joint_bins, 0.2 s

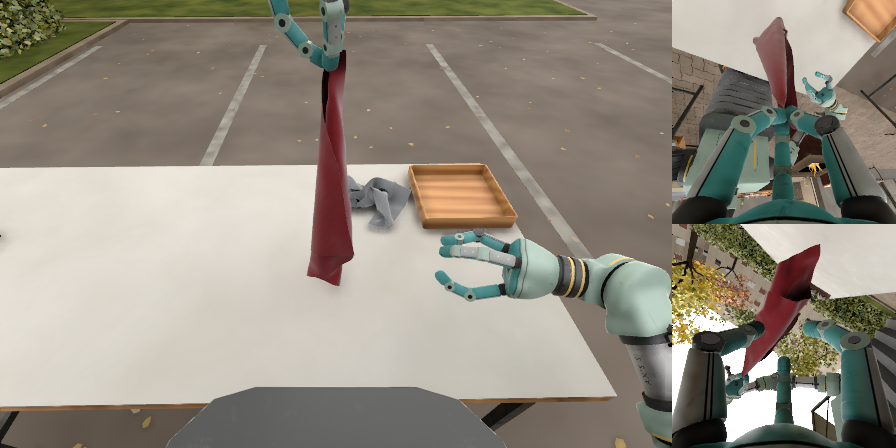R joints 7 38 5 116 133 -78 -121, 431 -182 996, 31 94 -11, -95 32 0, 51, tips 0 -34 147, 29 17 147, -29 17 147. L joints 131 8 -106 55 -80 127 -28, 487 9 1283, -16 -23 -96, 84 -55 -1, 0, tips 0 9 149, 4 -1 145, -5 -6 148. Torso joints 360. Base. Head 0 45. Camera 107 -2 1397, 71 0 -71, 0 -100 0

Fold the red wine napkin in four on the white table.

131 130 125 124 136 123 126 93 128 128 128 128 128 128 128 128 128 127 126 125 122 127 141 98 22 128 128 128 128 128 128 128 128 128 128 128 128 128 128 128
